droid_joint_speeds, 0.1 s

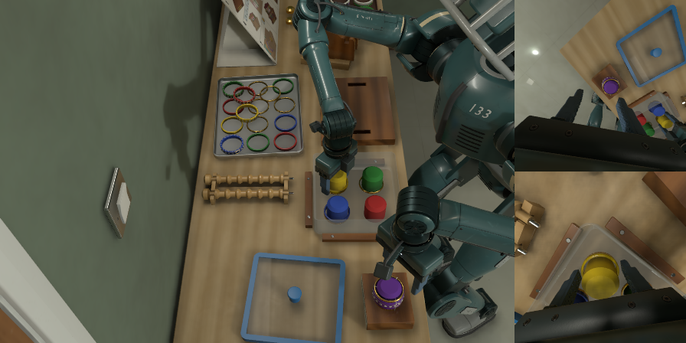R joints 110 30 -116 116 -81 69 -34, 381 -92 23, 1 0 -100, -91 -42 -1, 72. L joints 133 53 -112 90 -65 103 -130, 450 309 247, -1 0 -100, 25 -97 0, 60. Torso joints 255. Base. Camera 816 716 1209, -17 -60 -78, -92 37 -8

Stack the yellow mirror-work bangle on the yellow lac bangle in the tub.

[0.11, 0.04, 0.10, 0.01, 0.15, 0.12, -0.05, 0.28, 0.00, 0.01, 0.00, 0.01, 0.00, 0.00, 0.00, 0.45, 0.001, 0.000, 0.000, 0.00]
